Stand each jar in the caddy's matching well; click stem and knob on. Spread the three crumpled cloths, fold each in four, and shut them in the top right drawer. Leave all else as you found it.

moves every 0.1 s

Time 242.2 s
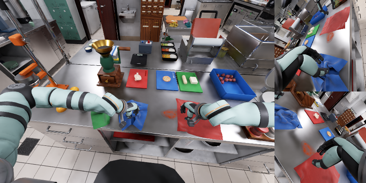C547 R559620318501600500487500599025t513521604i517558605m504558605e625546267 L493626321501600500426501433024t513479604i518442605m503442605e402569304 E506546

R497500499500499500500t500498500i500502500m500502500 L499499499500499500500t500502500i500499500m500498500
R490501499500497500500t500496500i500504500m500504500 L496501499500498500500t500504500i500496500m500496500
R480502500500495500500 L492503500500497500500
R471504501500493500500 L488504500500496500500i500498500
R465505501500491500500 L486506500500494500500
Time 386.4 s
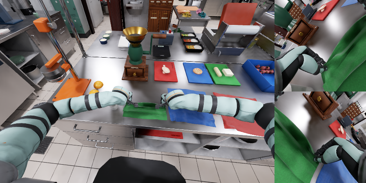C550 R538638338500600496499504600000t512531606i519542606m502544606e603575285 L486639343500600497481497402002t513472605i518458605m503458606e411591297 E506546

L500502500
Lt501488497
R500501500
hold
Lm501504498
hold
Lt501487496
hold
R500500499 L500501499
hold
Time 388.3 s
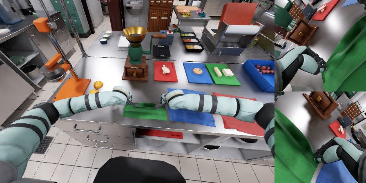C550 R538638338500600496499504600000t513531606i519542606m502544606e603575285 L486638343500600496481496402001t513472605i518458605m504459605e411591297 E506546

R500486498t502521492i497487495m501492497 L500487498t501481494i498512495m500507497
R500479495t502522491m501492496 L500479496t502481493
R500475491501500500500m501492496 L500474491
R500473488 L500472487i499513494
R500473486501499499500 L500473486501500501500m501506497
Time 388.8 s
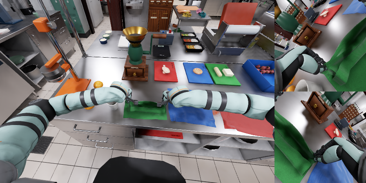C550 R538626334500600498499502600000t512532605i521539604m502542605e606569284 L486627339500600497481497402000t513471605i517458605m503460605e409587298 E506546

R499474486 L500473486
R499473486501499500500 L500473485t502481493i500514494
R499473486 L500474485501500500500
R500474486 L500473486
R500474485500499500500 L500473486
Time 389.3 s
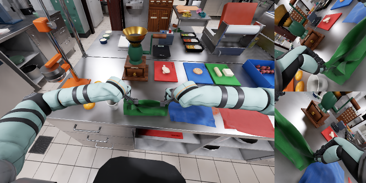C550 R537612326500600499497501600000t512532605i521538604m502542605e610561283 L486612331499600499481499402000t513471605i517458605m504459606e408582301 E506546

R500476487501499500500 L500476486500500500500
R499480489 L499480488
R499485492 L500485492500500500500
R499490495 L500490495
R500495497
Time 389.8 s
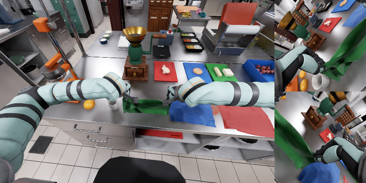C550 R537604322500600500497500600000t512532605i521538604m502542605e611555283 L486604327500600500481499402000t513471605i517458605m504459606e409576303 E506546

R500498498
hold
hold
hold
hold
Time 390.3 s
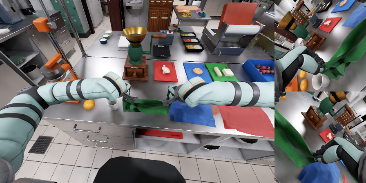C550 R537604322500600500497500600000t512532605i521538604m502542605e611555283 L486605327500600499481499402000t513471605i517458605m504459606e409575303 E506546

hold
hold
hold
hold
hold
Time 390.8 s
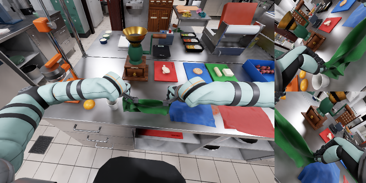C550 R537604322500600500497500600000t512532605i521538604m502542605e611555283 L486605327500600499481499402000t513471605i517458605m504459606e409575303 E506546

hold
hold
hold
hold
hold
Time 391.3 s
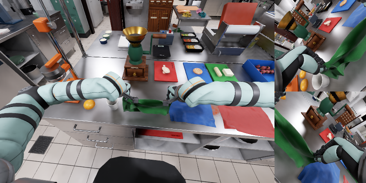C550 R537604322500600500497500600000t512532605i521538604m502542605e611555283 L486605327500600499481499402000t513471605i517458605m504459606e409576303 E506546

hold
R500500498500499500500 L500500497
R499503496 L499503496501501500500
R499507493500498500500 L499507493501502499500
R499511491501497500500 L499510491500503499500
